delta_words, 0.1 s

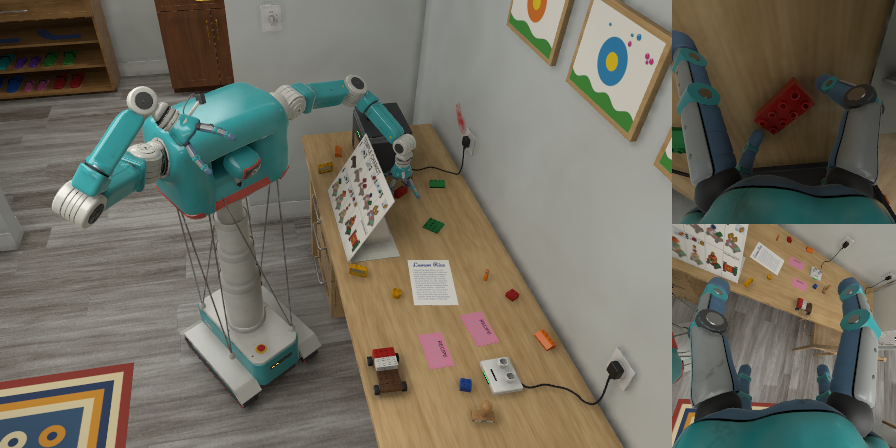R -301 803 1180, 75 67 -1, -15 16 -98, 126, tips 0 -73 123, 72 0 123, 0 72 123, -72 0 123. L 271 1387 1774, 0 100 -1, -68 -1 -73, 81, tips 0 49 123, 94 0 111, 0 -45 123, -96 0 108. Base. Camera 1412, 1 67 75, 100 -1 0

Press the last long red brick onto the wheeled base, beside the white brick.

R right 0 L down 4 tipaway 0 close 16t500494500i503500497m500512500r499500500 B500500500
